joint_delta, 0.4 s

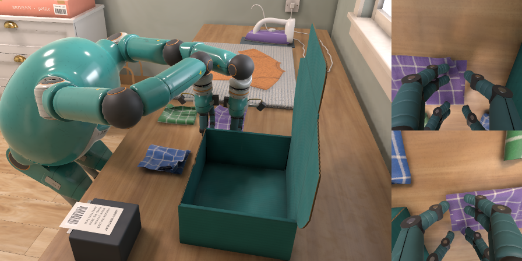R joints 134 62 -79 104 100 -86 -19, 539 -92 796, 9 6 -99, -1 100 6, 25, tips 0 -21 145, 12 20 147, -12 21 147. L joints 141 7 -87 18 -75 99 -48, 627 -89 792, -3 5 -100, 0 -100 -5, 24, tips 0 21 145, 12 -21 147, -12 -20 146. Torso joints 228. Base. Camera 711 -1018 1382, -19 83 -53, 98 22 0

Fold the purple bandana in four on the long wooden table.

R489499497501490509500499t500500501i500500500m500500500 L490520500546499486523501t500500500i500500499m500500500 B500500500
